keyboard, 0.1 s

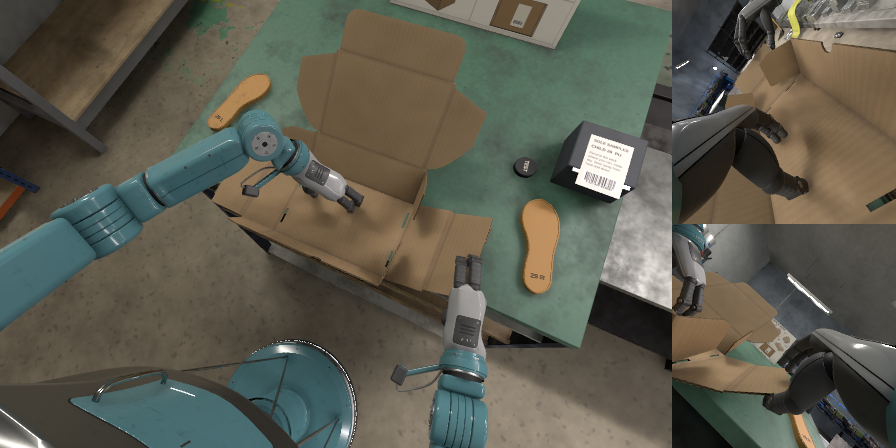R 157 624 115, 18 73 66, 18 -69 70, 48, tips 15 15 124, 21 78 125, 4 78 125. L -66 690 294, 5 100 8, -93 1 38, 69, tips 14 -4 124, 21 -88 125, 4 -89 125. Base. Camera 707, -8 94 33, 100 8 0

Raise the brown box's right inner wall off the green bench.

R> a6 r7 w4 k3 q3 j1 x2 L> x1
